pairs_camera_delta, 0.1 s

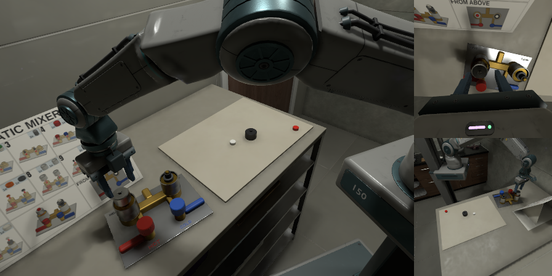R -213 113 587, 7 78 62, 62 -52 59, 54. Base. Camera 571, -8 -78 -62

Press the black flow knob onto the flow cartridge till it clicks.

position x=+34 y=-28 z=+15 rotation rx=+0.0 ry=+0.2 rz=-0.1 | base forward=+0 left=+0 turn_left=+0.0
